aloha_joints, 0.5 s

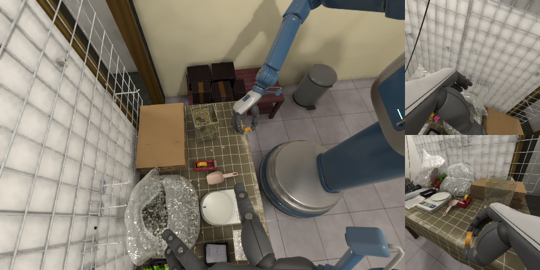R joints 54 55 -95 114 31 -22 78, 562 -77 64, -18 54 -82, 95 32 0, 40, tips 21 33 176, 34 95 178, 9 94 178, -14 58 81, -31 59 73. L joints 39 54 -7 119 56 -83 87, 750 363 561, 41 -65 -64, -80 -59 8, 136, tips 21 15 175, 30 -148 177, 6 -149 178, -18 -150 173, -40 -147 146. Torso joints 452. Camera 750 373 958, 4 -41 -91, -100 -6 -2
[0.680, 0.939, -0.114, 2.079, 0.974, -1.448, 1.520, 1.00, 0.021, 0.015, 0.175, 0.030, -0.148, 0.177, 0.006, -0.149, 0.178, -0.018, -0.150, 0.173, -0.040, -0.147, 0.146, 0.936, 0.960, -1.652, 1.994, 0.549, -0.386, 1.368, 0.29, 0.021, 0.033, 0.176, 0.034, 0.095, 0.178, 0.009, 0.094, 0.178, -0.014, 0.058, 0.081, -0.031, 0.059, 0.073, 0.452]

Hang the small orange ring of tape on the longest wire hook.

[0.683, 0.938, -0.116, 2.077, 0.974, -1.450, 1.520, 1.00, 0.021, 0.015, 0.175, 0.030, -0.148, 0.177, 0.006, -0.149, 0.178, -0.018, -0.150, 0.173, -0.040, -0.147, 0.146, 0.892, 0.950, -1.430, 2.191, 0.388, -0.775, 1.716, 0.18, 0.022, 0.043, 0.175, 0.033, 0.089, 0.177, 0.009, 0.089, 0.177, -0.014, 0.060, 0.079, -0.031, 0.059, 0.073, 0.451]
